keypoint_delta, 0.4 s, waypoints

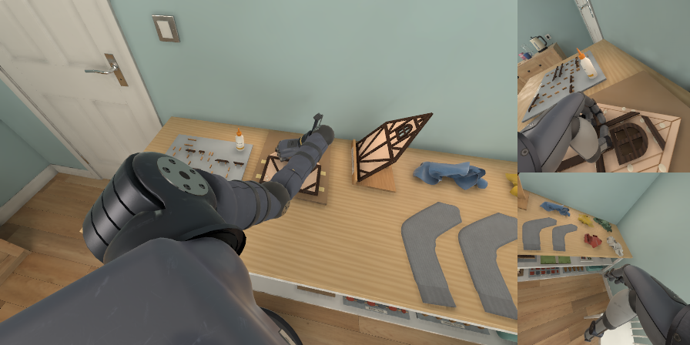R 505 244 -317, 0 100 0, 82 0 58, 96, tips 15 -12 123, 21 106 124, 4 106 125, -13 107 122, -28 104 102. L 114 637 623, 0 97 25, 98 5 -20, 0, tips 17 -35 106, 19 -55 108, 6 -44 69, -10 -41 61, -21 -40 55. Base. Head 55 50. Camera 653, 0 77 64, 100 0 0

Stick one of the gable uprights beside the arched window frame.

R500500500 L500504498500499500500499500t501498499i500502499m500500500r500500500l500500500 B500500500 E499500
